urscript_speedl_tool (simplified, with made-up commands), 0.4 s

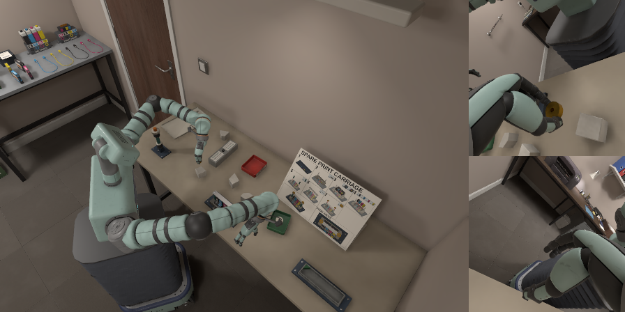R 40 1134 564, 0 100 0, -84 0 -55, 63, tips 13 2 105, 18 77 106, 3 77 105. L -197 1173 1029, -1 100 1, 14 -1 99, 11, tips 13 -23 104, 13 -56 105, 6 -38 53. Base. Camera 1314, -1 74 67, 100 1 0

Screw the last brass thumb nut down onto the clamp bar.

right: speedl(in_tool([0.000, 0.000, 0.000, 0.00, 0.00, 0.00]), a=5)
right: rq_move(56)
right: set_thumb([0.000, 0.000, 0.000])
right: set_index([0.000, 0.000, 0.000])
right: set_middle([0.000, 0.000, 0.000])
left: speedl(in_tool([-0.095, -0.230, 0.005, -0.01, 0.00, -0.88]), a=5)
left: rq_move(255)
left: set_thumb([0.000, 0.000, 0.000])
left: set_index([0.000, 0.000, 0.000])
left: set_middle([0.000, 0.000, 0.000])
set_base([0.000, 0.000, 0.000])
